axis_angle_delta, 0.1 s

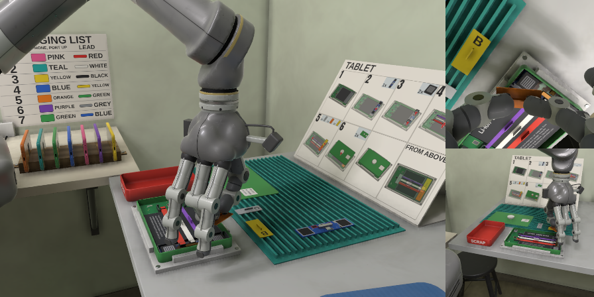R 437 -353 858, -2 -1 -100, -91 -42 2, 9, tips 0 -19 159, 30 84 180, 0 14 161, -30 83 180. Camera 146 -830 1152, 51 81 -31, 85 -53 0

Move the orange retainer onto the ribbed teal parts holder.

position: 4.7 -0.2 -0.2; rotation: -0.02 0.01 1.00 20.0; gripper: 0.0; thumb: 0.0 0.4 -0.3; index: 0.0 0.7 -0.2; middle: 0.0 -0.6 -0.4; ring: 0.0 0.8 -0.3
